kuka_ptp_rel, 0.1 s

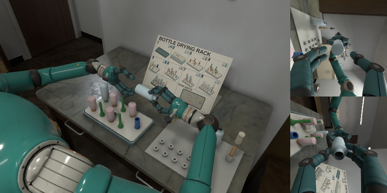R joints 46 57 -6 92 142 -71 -73, 508 -181 977, 3 100 0, 1 0 100, 32, tips 0 -25 145, 12 24 147, -12 23 146. L joints 69 44 -38 99 -50 38 -66, 512 -69 981, 1 -100 -1, -1 -1 100, 58, tips 0 38 145, 12 -37 147, -12 -37 147. Torso joints 391. Base. Camera -6 -512 1508, 61 44 -66, 60 -80 1

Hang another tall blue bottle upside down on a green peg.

R: PTP_REL {A1 0.03, A2 -0.03, A3 0.00, A4 -0.16, A5 0.03, A6 -0.11, A7 -0.06}
R: GRIP(16.7)
L: PTP_REL {A1 1.39, A2 -2.22, A3 -0.33, A4 -2.89, A5 0.53, A6 2.46, A7 -1.28}
L: GRIP(52.3)
L: SET_thumb({thumb_x 0.0, thumb_y -4.8, thumb_z 0.0})
L: SET_index({index_x 0.0, index_y 5.3, index_z 0.0})
L: SET_middle({middle_x 0.0, middle_y 5.7, middle_z 0.0})
